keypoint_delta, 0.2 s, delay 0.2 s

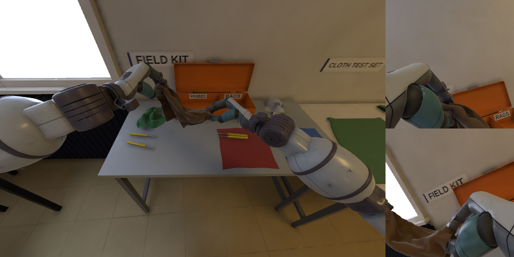R 61 367 439, -90 43 11, 1 -22 98, 0, tips 21 55 150, 31 68 154, 5 67 153. L -110 256 452, 46 70 55, 0 62 -79, 0, tips 21 -53 151, 31 -71 154, 6 -66 152. Base. Head 0 45. Camera 1447, 0 71 71, 100 0 0

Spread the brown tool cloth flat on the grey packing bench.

R505435494516525518516522517t504519492i499486494m501494497 L481512504510498492510498492t503483493i499516494m501503499 B500500500
